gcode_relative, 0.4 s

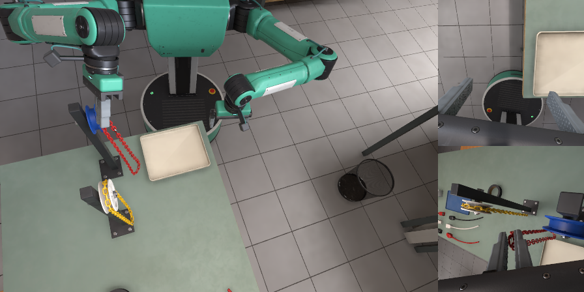R 671 -245 1259, 57 -16 -80, -75 -51 -43, 10. L 560 116 1003, 0 0 -100, 0 -100 0, 110. Camera 1006 -81 1851, -38 16 -91, 12 98 13

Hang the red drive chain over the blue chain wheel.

T1 G91 G1 X-13.3 Y-22.1 Z-3.6 A0.9 B-0.2 C-1.2 S1.3
T2 G91 G1 X0.0 Y-0.1 Z0.0
